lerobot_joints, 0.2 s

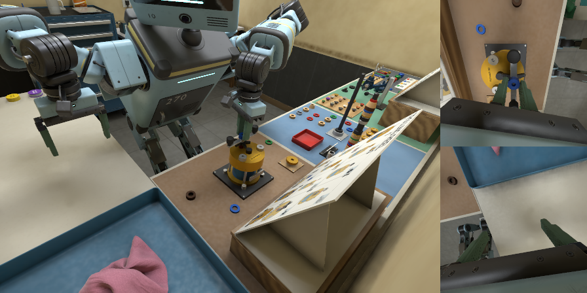R joints 68 128 -22 131 125 -83 20, 295 -439 211, 0 0 -100, 0 -100 0, 110. L joints 160 3 -113 91 -53 73 151, 467 -36 165, 0 0 -100, -97 23 0, 24. Torso joints 286. Base. Camera 862 -513 577, -57 55 -61, 66 75 6
{"right_j1.pos": 68.5, "right_j2.pos": 127.9, "right_j3.pos": -21.7, "right_j4.pos": 130.6, "right_j5.pos": 124.8, "right_j6.pos": -82.9, "right_j7.pos": 20.1, "right_grip.pos": 100, "left_j1.pos": 160.3, "left_j2.pos": 3.4, "left_j3.pos": -113.2, "left_j4.pos": 90.7, "left_j5.pos": -52.7, "left_j6.pos": 73.0, "left_j7.pos": 150.8, "left_grip.pos": 21, "t1.pos": 286.3, "forward.pos": 0.0, "left.pos": 0.0, "turn_left.pos": 0.0}

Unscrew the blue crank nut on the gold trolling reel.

{"right_j1.pos": 68.4, "right_j2.pos": 127.9, "right_j3.pos": -21.5, "right_j4.pos": 130.5, "right_j5.pos": 124.9, "right_j6.pos": -83.0, "right_j7.pos": 20.1, "right_grip.pos": 100, "left_j1.pos": 158.5, "left_j2.pos": 4.1, "left_j3.pos": -110.9, "left_j4.pos": 90.7, "left_j5.pos": -54.9, "left_j6.pos": 74.7, "left_j7.pos": 144.3, "left_grip.pos": 35, "t1.pos": 285.9, "forward.pos": 0.0, "left.pos": 0.2, "turn_left.pos": 0.0}
